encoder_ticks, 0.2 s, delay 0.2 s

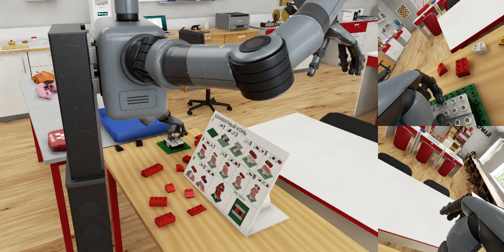R joints 61 85 -33 105 -100 80 -144, 553 -243 533, 1 0 -100, 100 0 1, 96, tips 17 -13 122, 29 106 123, 6 107 125, -18 107 121. L joints -39 56 -20 104 -18 -33 91, 307 457 35, 0 2 -100, -87 -49 -1, 7, tips 16 -29 108, 25 -60 109, 6 -45 65, -13 -42 58. Torso joints 769. Base. Camera -75 -977 760, 27 87 -40, 96 -30 0
2738,3016,1667,3247,910,2962,405,96,17,-13,122,29,106,123,6,107,125,-18,107,121,1607,2687,1823,3236,1844,1668,3084,7,16,-29,108,25,-60,109,6,-45,65,-13,-42,58,769,0,0,2048

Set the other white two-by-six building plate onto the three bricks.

2745,3008,1663,3242,905,2967,406,96,17,-13,122,29,106,124,6,107,125,-18,107,121,1621,2666,1814,3206,1832,1680,3082,0,18,-34,106,25,-56,107,6,-45,65,-13,-42,58,768,0,0,2048
